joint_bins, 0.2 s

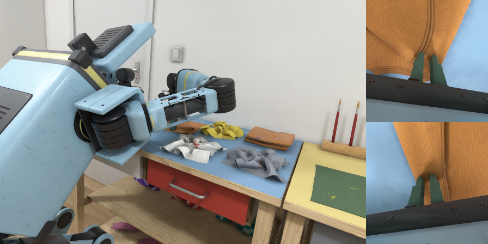R joints -25 139 81 106 108 -91 -33, 529 -186 797, 1 0 -100, 99 12 1, 13. L joints 147 30 -89 104 105 -95 -8, 513 102 797, 0 -1 -100, -99 -12 0, 13. Torso joints 158. Base. Camera -298 -696 1058, 85 47 -23, 50 -86 9

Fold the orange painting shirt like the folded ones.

128 126 130 138 129 128 138 29 128 133 129 137 128 129 130 31 128 128 128 128
